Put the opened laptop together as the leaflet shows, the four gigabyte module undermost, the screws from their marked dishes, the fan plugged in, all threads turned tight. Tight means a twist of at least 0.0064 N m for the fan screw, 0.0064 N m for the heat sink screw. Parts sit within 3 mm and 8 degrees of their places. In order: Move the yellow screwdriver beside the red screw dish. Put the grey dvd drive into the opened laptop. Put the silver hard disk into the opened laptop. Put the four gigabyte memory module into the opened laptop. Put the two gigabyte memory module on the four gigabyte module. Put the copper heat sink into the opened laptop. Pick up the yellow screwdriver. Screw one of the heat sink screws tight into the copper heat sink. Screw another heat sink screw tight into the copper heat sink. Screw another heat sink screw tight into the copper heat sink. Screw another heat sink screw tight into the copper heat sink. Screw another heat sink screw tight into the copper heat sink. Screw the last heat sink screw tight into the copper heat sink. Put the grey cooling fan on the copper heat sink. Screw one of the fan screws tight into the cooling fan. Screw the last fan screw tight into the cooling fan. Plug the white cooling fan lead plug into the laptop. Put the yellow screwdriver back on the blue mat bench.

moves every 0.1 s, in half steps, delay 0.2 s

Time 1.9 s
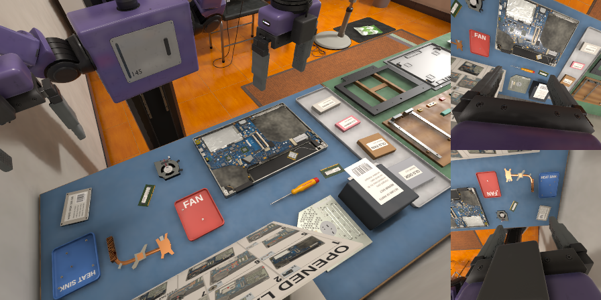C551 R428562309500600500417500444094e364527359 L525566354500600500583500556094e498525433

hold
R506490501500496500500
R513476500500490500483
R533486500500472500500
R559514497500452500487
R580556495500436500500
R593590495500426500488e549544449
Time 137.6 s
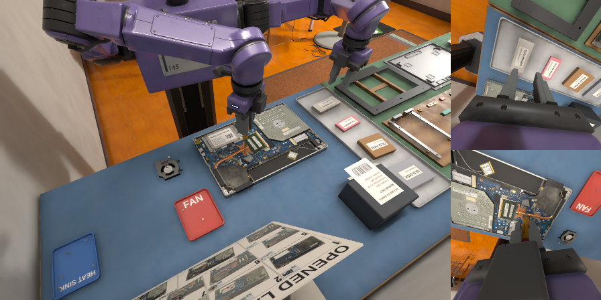C551 R509610360500600500454500411016e427539369 L587615411500600500564500423034e589582491

R500512497500382500500
R499516498500436500500
R500514500500514500500e500502500
R500508503500578500500e503476513
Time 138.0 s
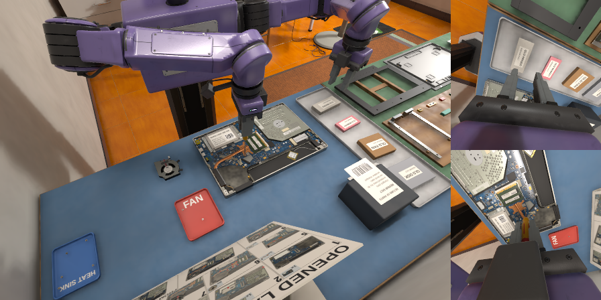C551 R509611360500600500530500405016e426549363 L587615411500600500564500423034e589582491

R500506503500624500500e507458525
R500506503498644501500
R501506502500652500500e514444540
R500506500500656500500
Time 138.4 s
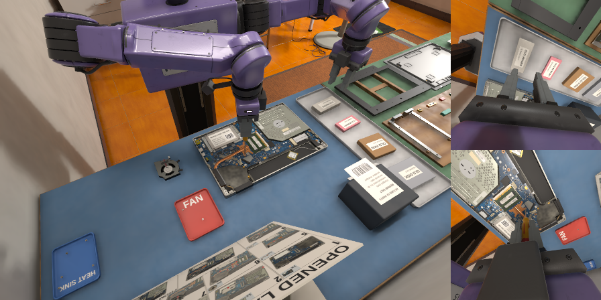C551 R509612360500600500495500400016e426547363 L587615411500600500564500423034e589582491

R500506500500656500500e519450546
R500504500500658500500
R500504500500658500500e524454553
R500504500500658500500
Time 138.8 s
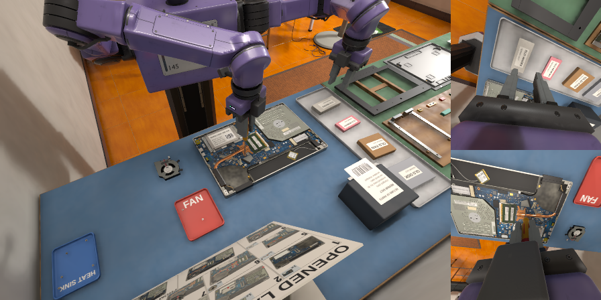C551 R509612360500600500425500434016e428538370 L587615411500600500564500423034e589582491

R500504500500656500500
R502504499500656500500e531464559
R502504499501656502500
R502504499501650502500
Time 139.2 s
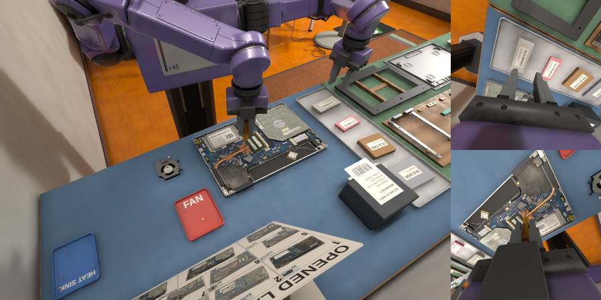C551 R510612360500600500400500509016e431531378 L587615411500600500564500423034e589582491

R502504499500612500500
R500504500500568500500
hold
hold
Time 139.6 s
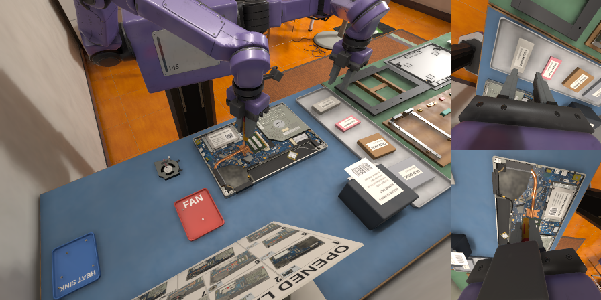C551 R510612360500600500431500572016e436527387 L587615411500600500564500423034e589582491

hold
hold
hold
hold
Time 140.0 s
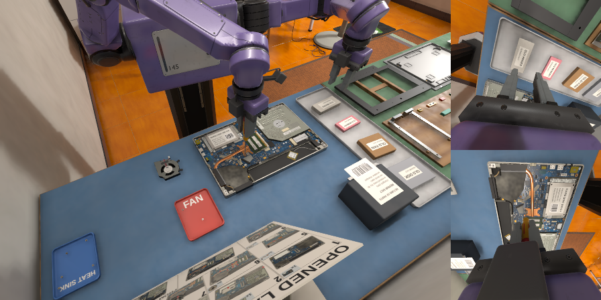C551 R510612360500600500437500578016e437526389 L587615411500600500564500423034e589582491

R492488496500498500500
R481472489500490500500
R452460472500474500500e447484481
R420458453500454500500e419484465
R387464434500434500500e386488449
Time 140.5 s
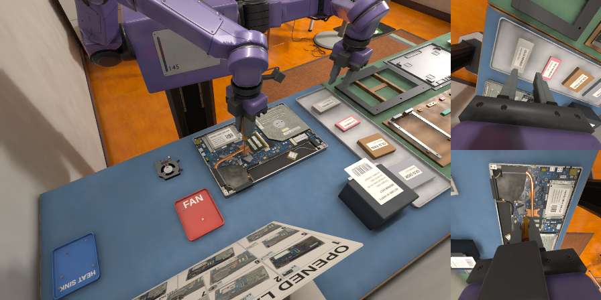C551 R509610360500600500435500576016e436526389 L587615411500600500564501423034e589582491

R362472418501418502500e367498444
R348480411501410502500e356510443
R342486406500406503500e351524447
R339490405498404501500e350536452
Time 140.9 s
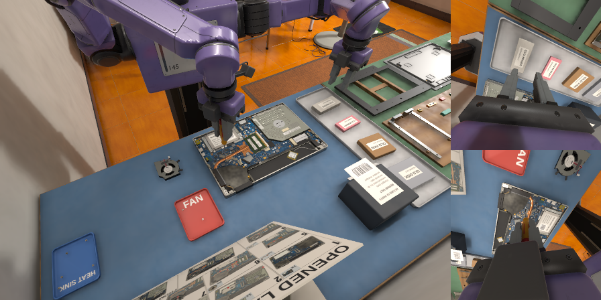C551 R492605350501600500413500550016e421523383 L587615411500600500564500423034e589582491

R338494404498404501500e354548460
R338498404501404502500e360558468
R338500404501404502500e371566475
R336502402500402503500e378570481
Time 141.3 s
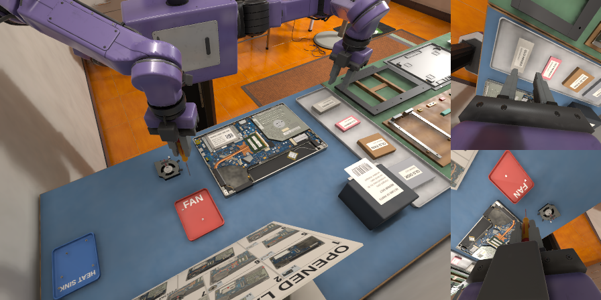C551 R468603335501600500400501502016e398528375 L587615411500600500564500423034e589582491

R336504402498402501500e389574488
R336506402498402501500e403574493
R336510402500404503500e416574497
R340512404500406503500e432572498
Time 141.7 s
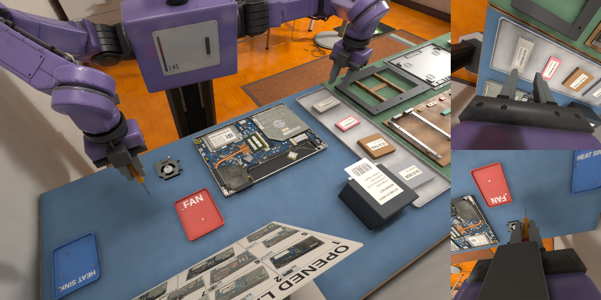C551 R443603321501600500412501452016e379538372 L587615411500600500564500423034e589582491

R347516409500410503500
R366520420498422501500
R387524434498434501500
R422530452498454501500
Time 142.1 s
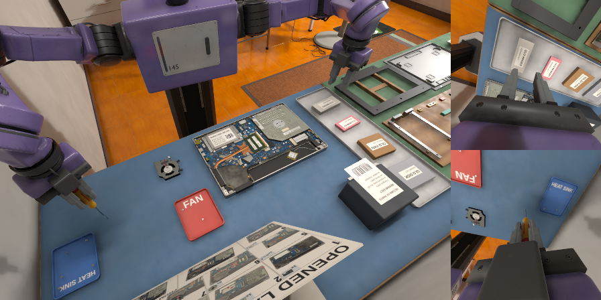C551 R420605306500600500445501416016e367549371 L587615411500600500564500423034e589582491

R452532472498472501500
R478524485
R491514495500494500500
hold
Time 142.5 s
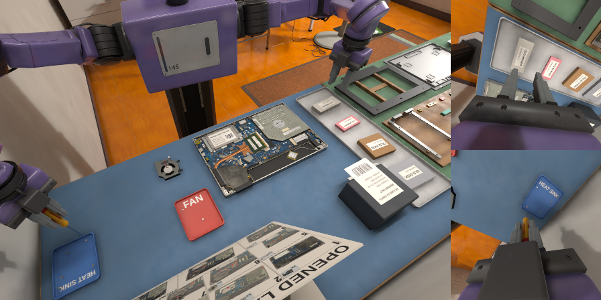C551 R407609299500600500468500405016e363555371 L587615411500600500564500423034e589582491

hold
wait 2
R500508500
R500516500
R502522499
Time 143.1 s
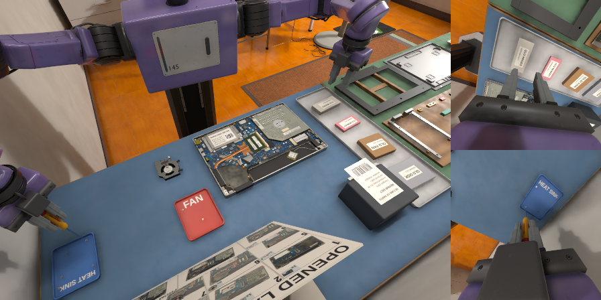C551 R406611299500600500469500405016e363556370 L587615411500600500564500423034e589582491

R503520498
R504514499
R503504500
R505484503500494500500
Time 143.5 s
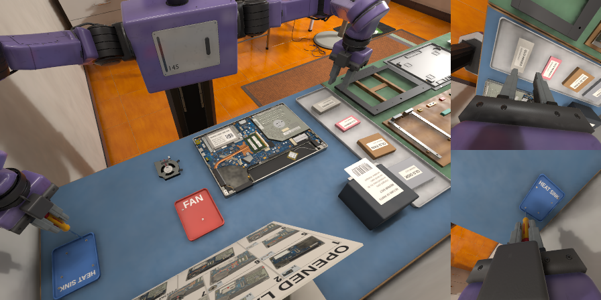C551 R407613298500600500469500405016e363557370 L587615411500600500564500423034e589582491

R513466510500486500500
R534456524500460500500e501492502
R559456543500432500500e501494502
R585464563500400500500e504496499
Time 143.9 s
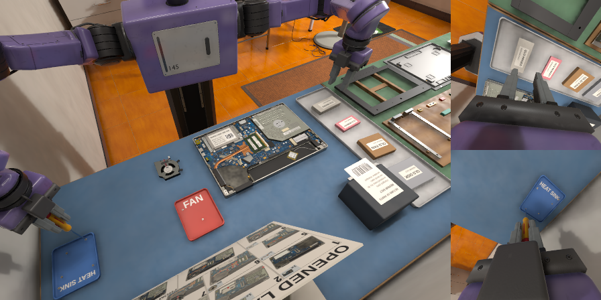C551 R407612299500600500471500404016e363556370 L587615411500600500564500423034e589582491

R603470576500378500500e511496494
R617476584500362500500e517496489
R623480589500356500500e526496482
R625484590500354500500e534498478
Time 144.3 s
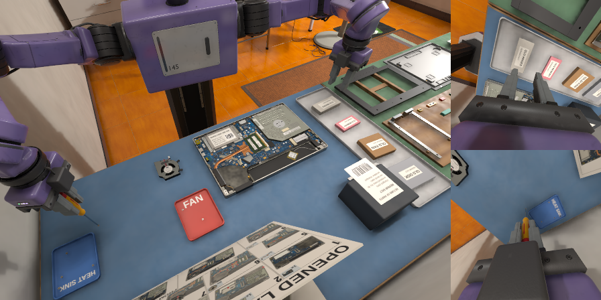C551 R418606306500600500515500401016e364555370 L587615411500600500564500423034e589582491

R626486592500352500500e543498474
R624488593502352499500e551500470
R627490593502352499500e560502466
R627494593502352499500e568506464
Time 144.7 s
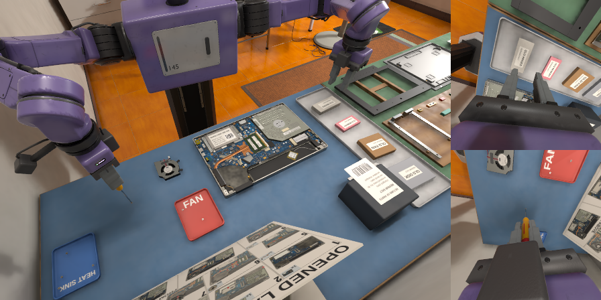C551 R437603320500600499579500439016e368555367 L587615411500600500564500423034e589582491

R626496592500352500500e577510462
R624498593500352500500e587514462
R625498595502352499500e596518463
R625500595502352499500e605524465
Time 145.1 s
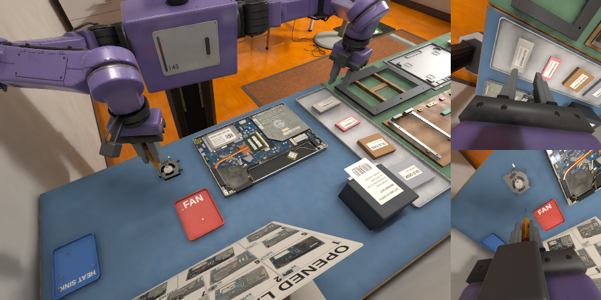C551 R457602334500600500599500514016e378555362 L587615411500600500564500423034e589582491

R625502595502352499500e613530469
R625504595502352499500e621534476
R625506595502352499500e626542482
R624508593502354499500e631546491
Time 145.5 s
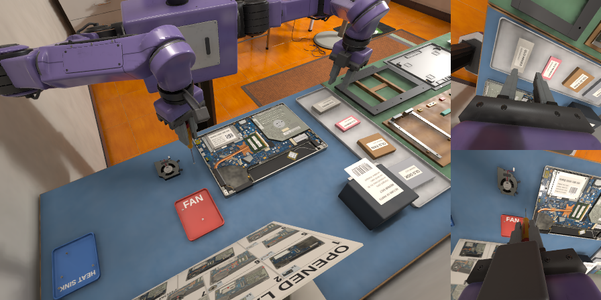C551 R476602348499600500560501580016e393558356 L587615411500600500564500423034e589582491

R620512591502358499500e632554500
R608516583502372499500
R593520572500388497500
R572524556499414498500
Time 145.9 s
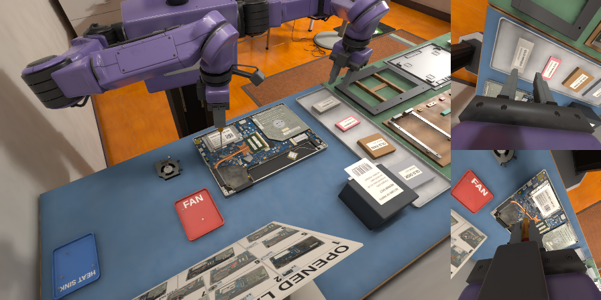C551 R495603362499600500487500599016e414564354 L587615411500600500564500423034e589582491

R551530539499438498500
R530532522500462500500
R514530512
R505520503
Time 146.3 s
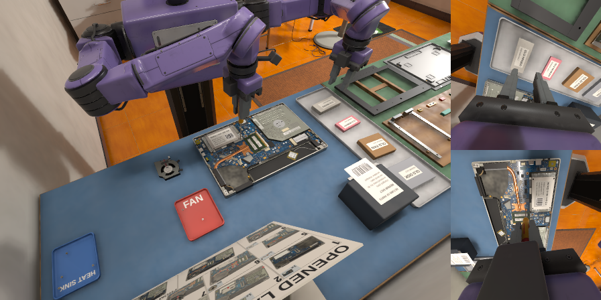C551 R508606372500600500439500579016e428571356 L587615411500600500564500423034e589582491

hold
hold
hold
hold
